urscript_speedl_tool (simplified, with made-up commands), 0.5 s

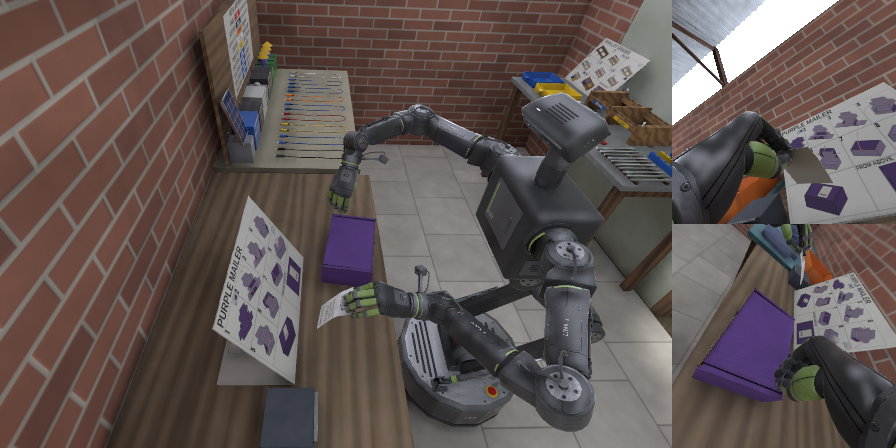R 59 780 915, -8 100 0, -27 -3 -96, 0, tips 15 43 124, 21 53 125, 4 50 125, -12 51 122, -27 53 109. L 63 718 499, -90 43 4, 43 89 16, 0, tips 15 -43 123, 21 -52 126, 4 -57 124, -12 -56 121, -27 -51 109. Base. Camera 905, 3 68 73, 100 -4 0

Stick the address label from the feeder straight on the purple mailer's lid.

right: speedl(in_tool([0.000, -0.001, 0.000, -0.01, 0.00, -0.02]), a=5)
right: rq_move(255)
right: set_thumb([0.000, 0.000, 0.000])
right: set_index([0.000, 0.000, 0.000])
right: set_middle([0.000, 0.000, 0.000])
right: set_ring([0.000, 0.000, 0.000])
right: set_little([0.000, 0.000, 0.000])
left: speedl(in_tool([0.222, 0.046, -0.020, 0.00, 0.07, 0.02]), a=5)
left: rq_move(255)
left: set_thumb([0.000, 0.000, 0.000])
left: set_index([0.000, 0.000, 0.000])
left: set_middle([0.000, 0.000, 0.000])
left: set_ring([0.000, 0.000, 0.000])
left: set_little([0.000, 0.000, 0.000])
set_base([0.000, 0.000, 0.000])
